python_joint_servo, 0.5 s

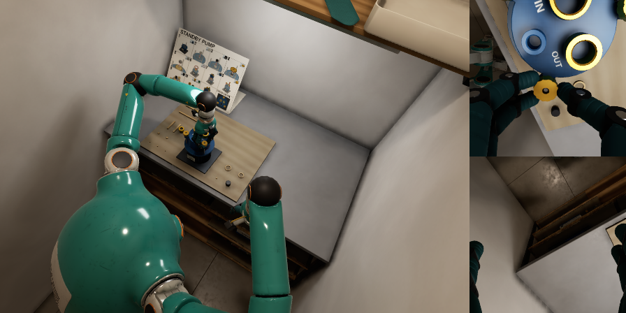R joints -5 140 76 104 -39 104 154, 325 -181 358, 0 0 -100, 0 100 0, 126, tips 0 -75 146, 12 74 147, -12 74 147. L joints 107 90 -59 120 -70 99 66, 415 272 182, 0 0 -100, 99 14 0, 16, tips 0 17 145, 12 -16 146, -12 -16 146. Torso joints 400. Base. Camera 72 -377 1145, 36 45 -82, 87 -49 11
right.servo_j([-0.088, 2.449, 1.328, 1.816, -0.674, 1.810, 2.687])
right.gripper.move(0.126)
right.move_thumb(0.000, -0.075, 0.146)
right.move_index(0.012, 0.074, 0.147)
right.move_middle(-0.012, 0.074, 0.147)
left.servo_j([1.866, 1.570, -1.035, 2.096, -1.220, 1.721, 1.156])
left.gripper.move(0.016)
left.move_thumb(0.000, 0.017, 0.145)
left.move_index(0.012, -0.016, 0.146)
left.move_middle(-0.012, -0.016, 0.146)
torso.move(0.400)
base.move(0.000, 0.000, 0.000)

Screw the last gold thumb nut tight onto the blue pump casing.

right.servo_j([-0.090, 2.448, 1.326, 1.819, -0.674, 1.807, 2.687])
left.servo_j([1.807, 1.554, -0.961, 2.100, -1.229, 1.744, 0.099])
left.gripper.move(0.001)
left.move_thumb(0.000, 0.009, 0.141)
left.move_index(0.012, -0.010, 0.144)
left.move_middle(-0.012, -0.010, 0.143)
torso.move(0.401)
